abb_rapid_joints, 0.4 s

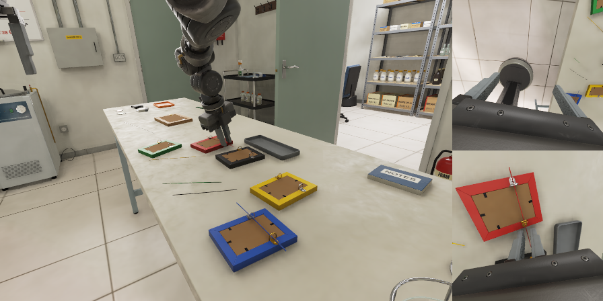R joints 83 32 -120 35 -59 6 -98, 660 -559 28, 14 -28 -95, 30 -90 31, 13. L joints 136 -17 -124 91 -39 42 -155, 448 -90 295, 0 0 -100, 0 -100 0, 110. Torso joints 796. Camera -53 -299 293, 87 -32 -37, -36 -93 -6
T_ROB_R: MoveAbsJ [83.3,32.2,-120.1,34.9,-58.9,5.7,-97.6], vmax, fine, tool0;
T_ROB_R: g_MoveTo 13.0;
T_ROB_L: MoveAbsJ [135.7,-17.0,-123.8,91.1,-38.8,42.4,-155.3], vmax, fine, tool0;
T_ROB_L: g_MoveTo 110.0;
Set_torso [796.3];

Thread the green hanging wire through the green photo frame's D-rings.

T_ROB_R: MoveAbsJ [88.9,39.1,-117.1,51.3,-63.8,-0.9,-93.4], vmax, fine, tool0;
T_ROB_L: MoveAbsJ [135.8,-17.0,-123.7,91.3,-38.8,42.3,-155.2], vmax, fine, tool0;
